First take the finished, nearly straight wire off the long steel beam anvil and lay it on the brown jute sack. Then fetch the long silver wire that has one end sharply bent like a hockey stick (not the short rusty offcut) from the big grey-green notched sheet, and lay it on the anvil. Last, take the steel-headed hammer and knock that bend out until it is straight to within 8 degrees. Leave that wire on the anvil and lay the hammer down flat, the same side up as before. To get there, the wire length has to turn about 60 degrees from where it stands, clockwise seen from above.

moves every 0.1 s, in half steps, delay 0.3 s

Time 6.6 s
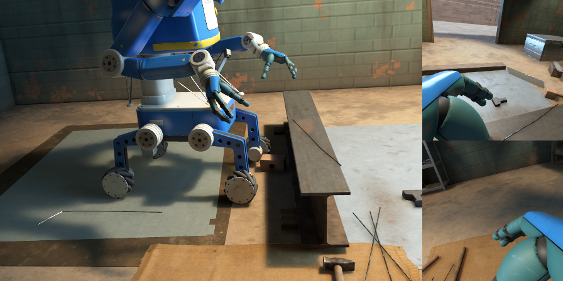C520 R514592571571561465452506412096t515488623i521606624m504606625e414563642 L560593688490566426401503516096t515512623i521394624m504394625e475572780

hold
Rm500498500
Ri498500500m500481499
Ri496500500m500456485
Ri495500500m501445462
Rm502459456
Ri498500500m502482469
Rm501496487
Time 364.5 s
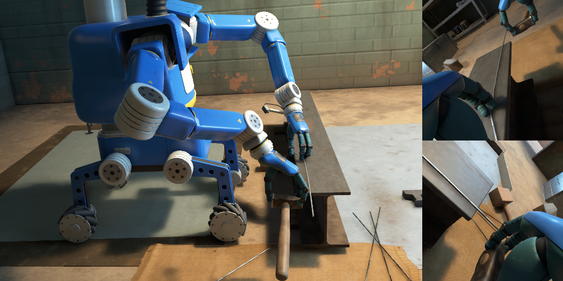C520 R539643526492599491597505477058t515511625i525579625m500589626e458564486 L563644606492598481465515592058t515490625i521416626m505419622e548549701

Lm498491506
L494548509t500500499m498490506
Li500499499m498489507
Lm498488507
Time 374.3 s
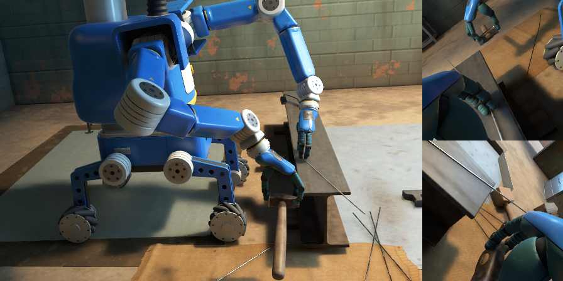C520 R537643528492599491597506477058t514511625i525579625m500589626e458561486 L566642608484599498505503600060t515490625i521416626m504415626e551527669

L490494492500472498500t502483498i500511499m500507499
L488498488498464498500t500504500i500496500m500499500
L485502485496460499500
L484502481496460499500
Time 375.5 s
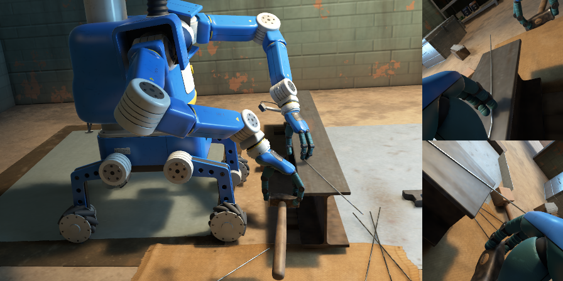C520 R537643528492599491597506477058t514511625i525579625m500589626e458561486 L561641600492599486449508586059t515490625i521416625m504416625e549549698

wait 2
L498502500
L498508500
L498512500
L498512500
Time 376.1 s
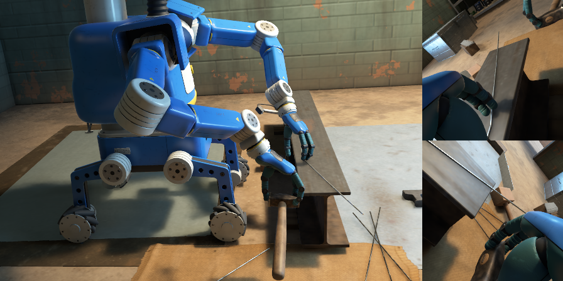C520 R537643528492599491597506477058t514511625i525579625m500589626e458561486 L561641599494599484443510581059t515490625i521416625m504416625e547557700

L498512500500498500500
hold
L496510503
R500496500 L494508501m500498501
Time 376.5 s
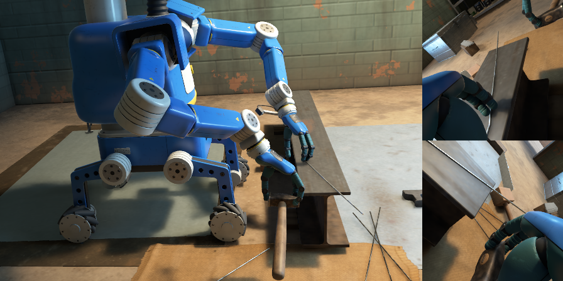C520 R537643528492599491597506477058t514511625i525579625m500589626e458561486 L561642599495599484443510582059t515490625i521416625m504416625e547558700

L492506501
L490506500
L488506500
L487508498m500498502
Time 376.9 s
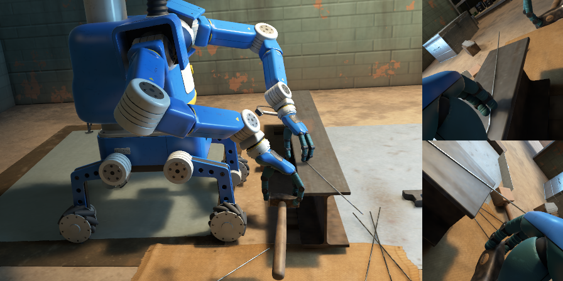C520 R537643528492599491597506477058t514511625i525579625m500589626e458561486 L561643599495598483442511581059t515490625i521416625m504416624e546559701

L487508498
L488508500
L490508500
L492508501
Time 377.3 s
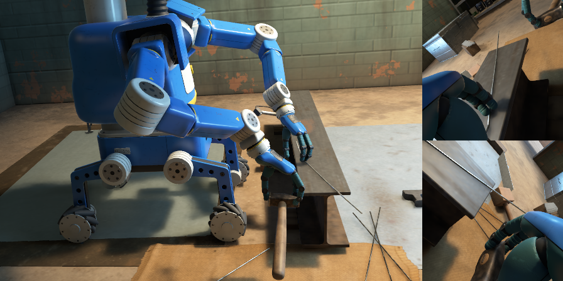C520 R537643528492599491597506477058t514511625i525579625m500589626e458561486 L559642598495599483442511581060t515491625i521416625m504416625e546560701

L494508501
L494508501
hold
hold
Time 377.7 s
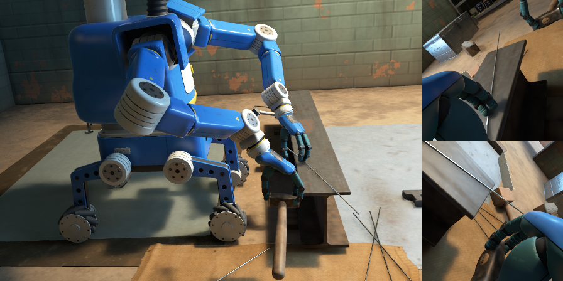C520 R537643527492599491597506477058t514511625i525579625m500589626e458561486 L558642598495598483442511581059t515491625i521416625m504416625e546560701

hold
L498498500
L499492504501502504500m500497501
L503490516503504504500
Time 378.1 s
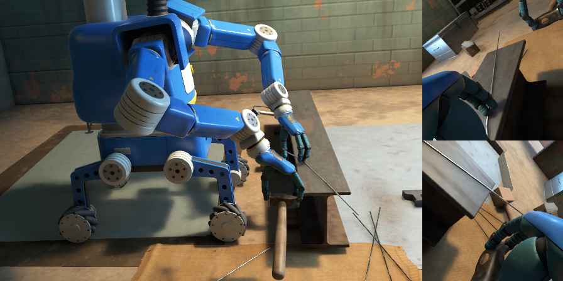C520 R537643527492599491597506477058t514511625i525579625m500589626e458561486 L558642598495598483442511581059t515491625i521416625m504416625e546560701

L507492527503508504500m500501499
L509498537502510502500
L509504537502512502500m500502499
L503510526
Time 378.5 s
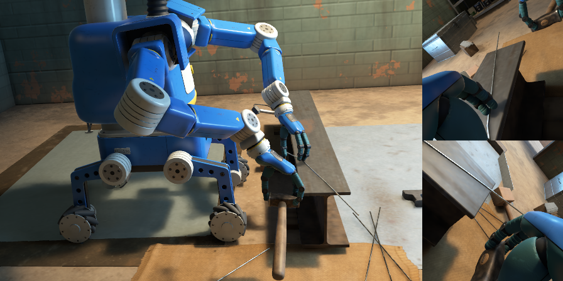C520 R537643527492599491597506477058t514511625i525579625m500589626e458561486 L558641599494599484443510582061t515491625i521416625m504413626e546558701

L498512513502506502500
L497512507500510502500
L501506504500516500500
L503504504500520500500
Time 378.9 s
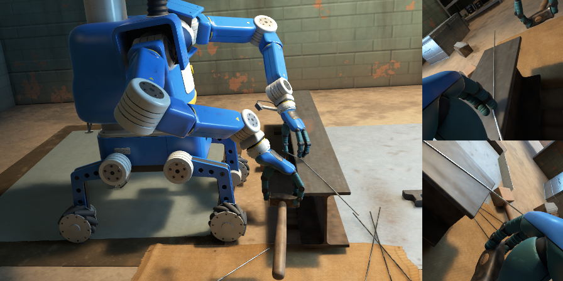C520 R537643527492599491597506477058t514511625i525579625m500589626e458561486 L559641605492599486448508585060t515491625i521416625m504415625e546552704

L503504504500522500500t500500499
L503502504500522500500
L503502504500518500500
L500502502500512500500
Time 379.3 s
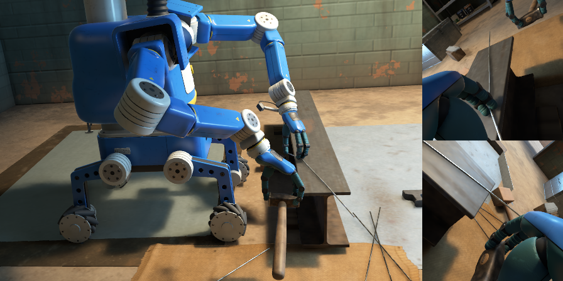C520 R537643527492599491597506477058t514511625i525579625m500589626e458561486 L559643606490599487456507590060t515491625i521416625m504416625e548548702

hold
hold
hold
L494502499500488500500m500499501
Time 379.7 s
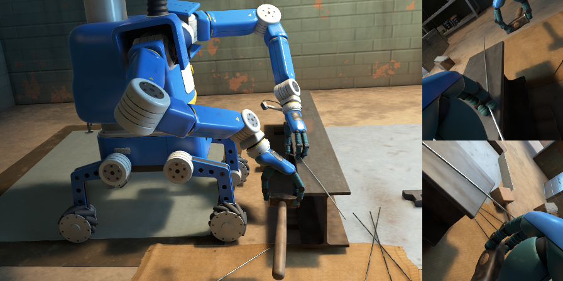C520 R537643527492599491597506477058t514511625i525579625m500589626e458561486 L560643607489599488468507594059t515491624i521416625m504416625e550541696

L491502496500478500500
L491502496500472500500
L495504497500474500500
L502504498498478498500
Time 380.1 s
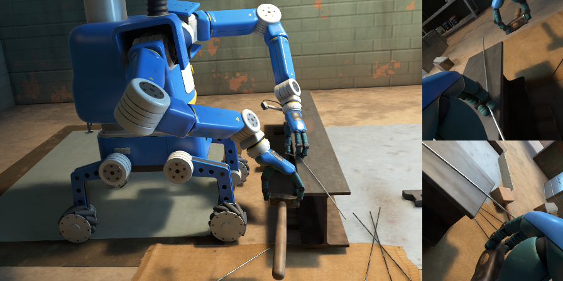C520 R537643527492599491597506477058t514511625i525579625m500589626e458561486 L560643607489599488466507594060t515491624i521416625m504416625e549542697

L506504499495482497500
L508506500495486497500
L509506502495490497500
hold
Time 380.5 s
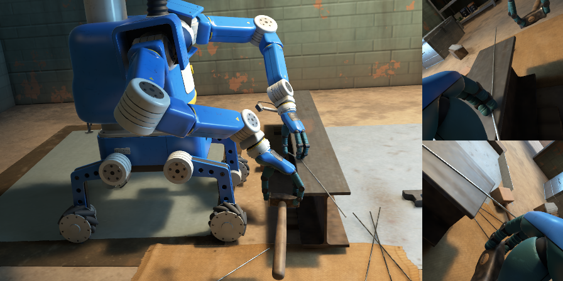C520 R537643527492599491597506477058t514511625i525579625m500589626e458561486 L559643606491599486451508587060t515491624i521416625m504416626e546553704

L504504501498498498500
hold
Lm500500499
hold
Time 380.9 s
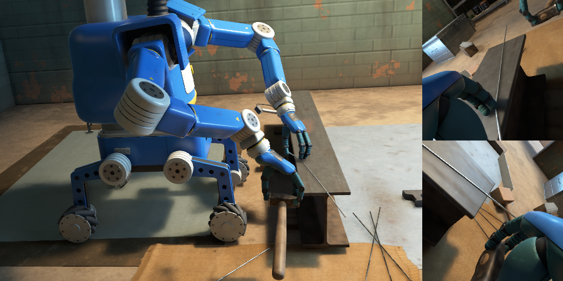C520 R537643527492599491597506477058t514511625i525579625m500589626e458561486 L560643606494598483445511583060t515491624i521416625m504415626e544559708

hold
hold
L500502502500508500500
L503502504500516500500
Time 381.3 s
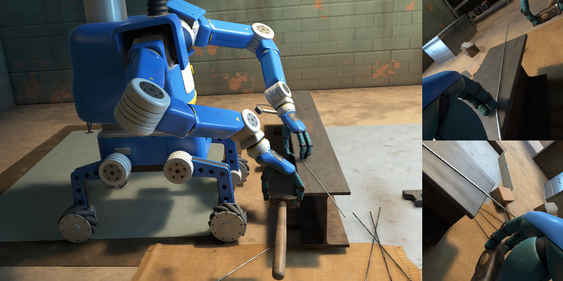C520 R537643527492599491597506477058t514511625i525579625m500589626e458561486 L561643605495598482445512583060t515491624i521416625m504416625e543560708

L507502503500522500500i501500500
L507502503500522500500
L506502501500518500500
L504502501500514500500
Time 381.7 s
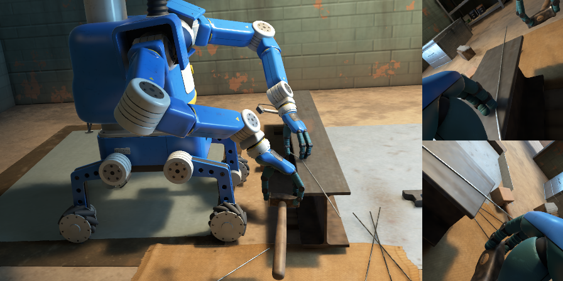C520 R537643527492599491597506477058t514511625i525579625m500589626e458561486 L561643606494598482450512586060t515491624i521415625m504416625e544557707

L502498502
L498494502502504502500
L493492505504510501500
L491492506504518501500
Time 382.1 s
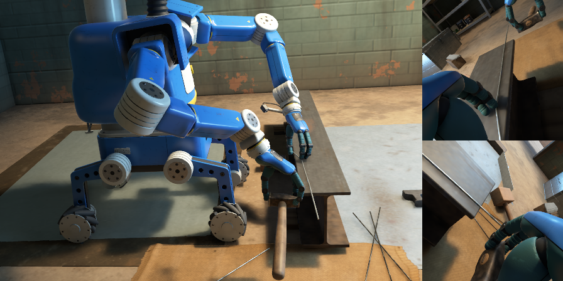C520 R537643527492599491597506477058t514511625i525579625m500589626e458561486 L562643606492598483461513591060t515491624i522415625m504416625e547550703

L493502507504516501500
L497508505504510501500
L496508503
hold
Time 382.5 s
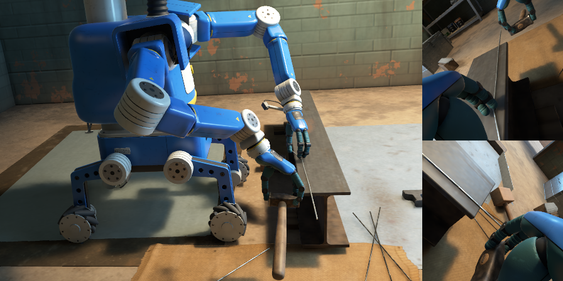C520 R537643527492599491597506477058t514511625i525579625m500589626e458561486 L561642607490598486468510594060t515491624i522416625m504416625e549544699

Lm500500501
L498502500
hold
L498506500
L498512500
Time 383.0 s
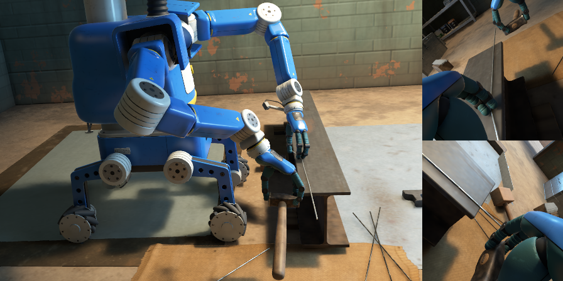C520 R537643527492599491597506477058t514511625i525579625m500589626e458561486 L561643607489599488470508595060t515491624i522416625m504416625e550540695

L498518500m499500501
L498522502m499499501
L496528503
L497532505m499497502
L497536507m499496503
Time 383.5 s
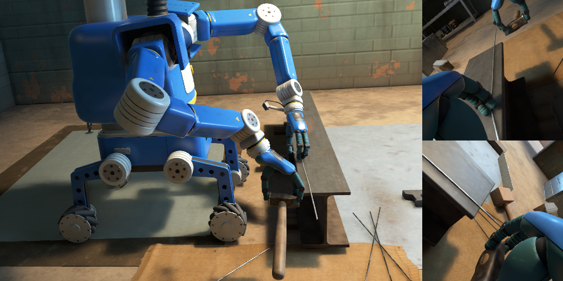C520 R537643527492599491597506477058t514511625i525579625m500589626e458561486 L561643607490599487471509595059t515491624i522416625m504417624e550542696

L497540507m499495504
L496542509m499493505
L496544509
Li499500500m499491506
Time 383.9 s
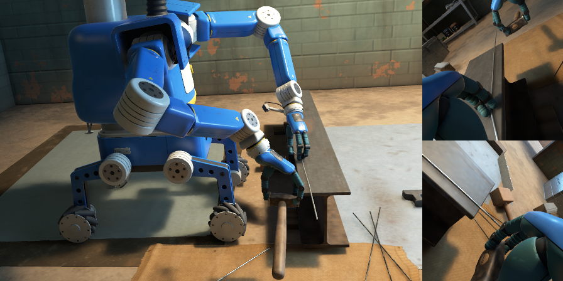C520 R537643528492599491597506477058t514511625i525579625m500589626e458561486 L561644606491598485471512595058t515491624i522416625m504419622e549544697

L496546511m498490506
Lm498489507
L494548511m498487507
Lm498486507
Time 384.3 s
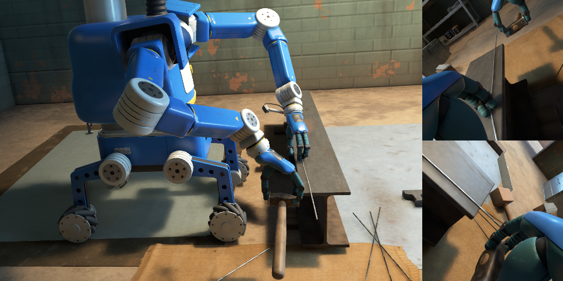C520 R537643528492599491597505477058t514511625i525579625m500589626e458561486 L562644606492598484472513595057t515491624i522416625m505421622e549546698

hold
Lm497486507
hold
Lm497485507
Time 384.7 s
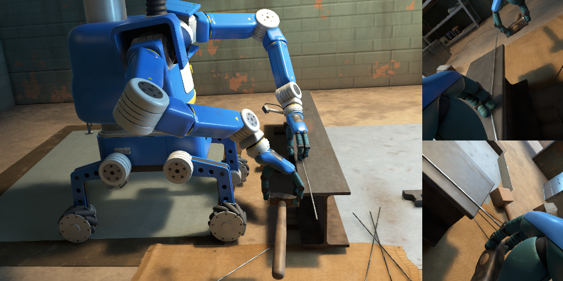C520 R537643528492599491597505477058t514511625i525579625m500589626e458561486 L562644606492598483472514595057t515491624i521416625m505421622e549547698

R504500499498498500500
R523500492498490500500
R544500484498480500500 Lm496485507
R563500478498474500500
R573498478498470500500
R584500480498468502500 Lm496484507
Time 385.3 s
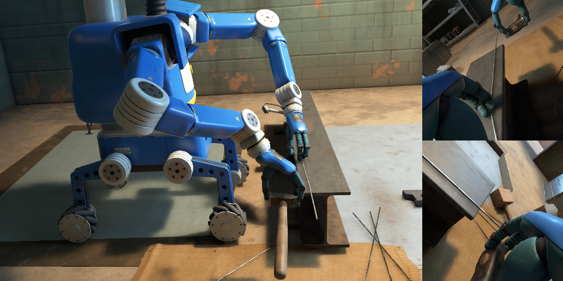C520 R538643527493599491598505479058t514511625i525579625m500589626e459561486 L561644606493598483472514595057t515491624i521416625m505421622e549547699

R586500484498466502500
R590500489500466500500 Lm497484507
R590498493500466498500 Lt495500500
R589498499500468498500 Lt491501500m498483507
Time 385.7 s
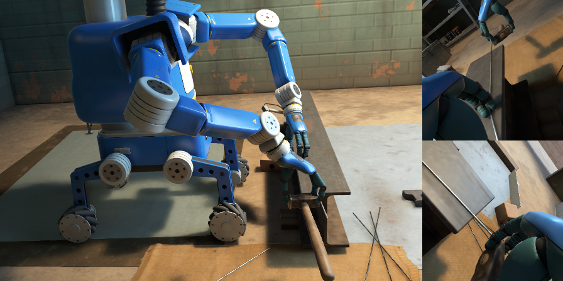C520 R552643523494599489600506498058t514511625i525579625m500589626e465561486 L561644606493598483472514595057t517491624i521416625m504421622e549547699

R584498504498468498500 Lt488502500
R575500508498472500500 Lt486503500
R565500510498476500500 Lt485505500
R542500508498484498500 Lt483507500m501484506
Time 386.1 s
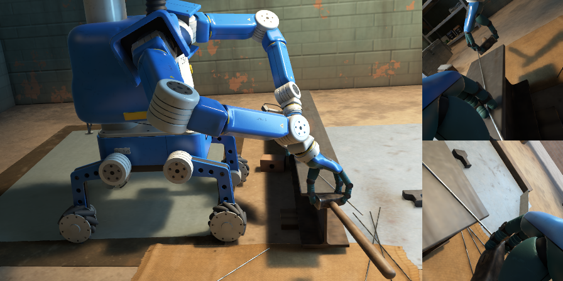C520 R569643521496599489598506521058t514511625i525579625m500589626e477563489 L561644606493598483470514594055t525488624i521416625m502420622e548548699

Lt481508500m502484506
Lt477510500m503483506
Lt474510499m504483506
Lt472511498m504483506
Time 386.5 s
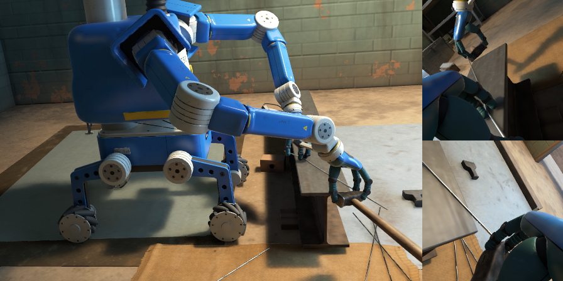C520 R581643522498599488593506536058t514511625i525579625m500589626e487566492 L562644606493598483469514594053t529486624i521416625m500419623e548548700

L492552512508508509500t470512497m505483506
L492554512505508507500t467512496
L490554512503508506500t464512495m506483505
L490554512501508506500t464513495m506482505
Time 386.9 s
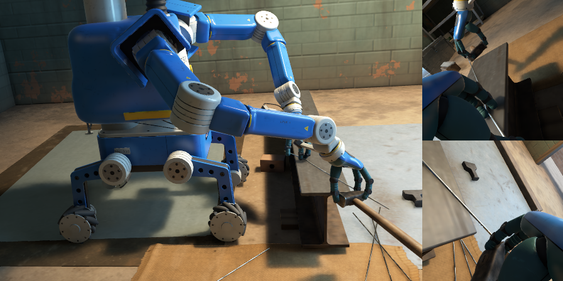C520 R581643522498599488593506536058t515511625i525579625m500589626e487566492 L562644606493598483468514594054t529486625i521416625m501419623e548549700

L488554510501510506500t464514494m507482504
Lt464515494m508483504
Lt464516494m509483504
Lt465517493
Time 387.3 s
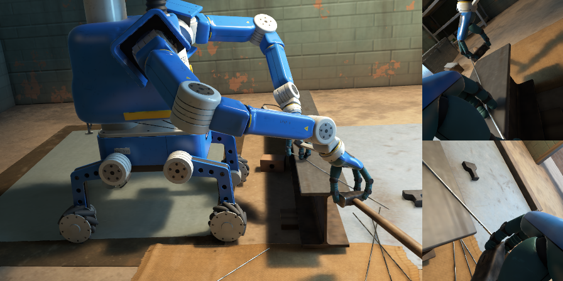C520 R581643522498599488593506536058t515511625i525579625m500589626e487566492 L562644606494598480466517593054t526486624i521416625m501418624e546552704

Lt465517493m510483504
R507500505500498500500 Lt466517492m511483504
R530500511500488500500 Lt465517492m511483504
R556502516500478500500 Lt466516492m512483504
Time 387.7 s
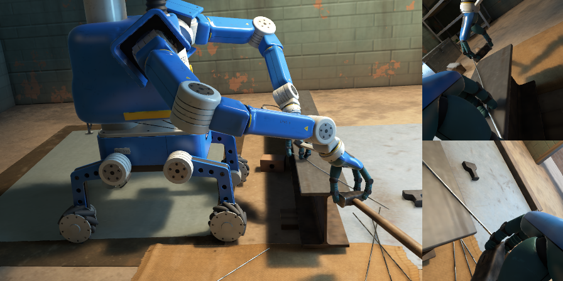C520 R581643522498599488593506536058t515511625i525579625m500589626e487566492 L562644606494597478465518592056t523488625i521416625m501418624e545554705

R572502523500472498500 Lt467515492m512484504
R568502526500474498500e564518539 Lt470515492m513484504
R544502518498482498500e546510528 Lt487502495m510492503
L484548499t501488503i500509500m499501502
